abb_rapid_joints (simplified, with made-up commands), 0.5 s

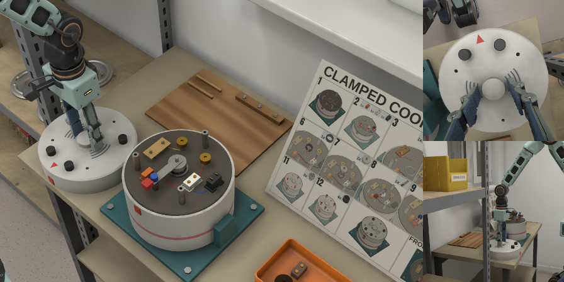R joints -55 35 -26 116 26 35 5, 394 237 791, 0 0 -100, -11 99 0, 54. Torso joints 288. Base. Camera 43 -602 1754, 42 51 -75, 76 -65 -2
MoveAbsJ [-55.0,35.0,-26.3,115.9,26.0,34.7,4.6], v10, fine, tool0;
g_MoveTo 54.2;
Set_torso [288.5];
Set_base [0.0,0.0,0.0];

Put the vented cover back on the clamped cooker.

g_MoveTo 31.3;
Set_base [0.0,-0.1,0.0];
